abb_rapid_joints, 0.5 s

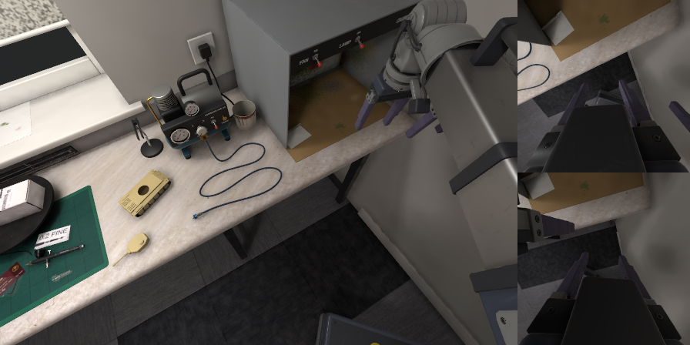R joints -32 92 157 -2 -76 7, 657 198 207, 23 11 -97, 42 -91 0, 58. L joints 12 73 127 -1 -83 13, 662 310 200, 11 5 -99, 42 -91 0, 58. Torso joints 728. Camera 214 425 646, 47 22 -85, 29 -95 -8
T_ROB_R: MoveAbsJ [-31.8,92.5,157.0,-1.8,-75.5,6.9], vmax, fine, tool0;
T_ROB_R: g_MoveTo 58.0;
T_ROB_L: MoveAbsJ [12.3,73.4,127.0,-1.4,-83.5,12.5], vmax, fine, tool0;
T_ROB_L: g_MoveTo 57.9;
Set_torso [728.0];

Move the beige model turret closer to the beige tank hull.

T_ROB_R: MoveAbsJ [-40.2,91.2,153.6,-0.2,-67.6,0.1], vmax, fine, tool0;
T_ROB_L: MoveAbsJ [22.6,40.6,92.6,-4.6,-77.5,20.9], vmax, fine, tool0;
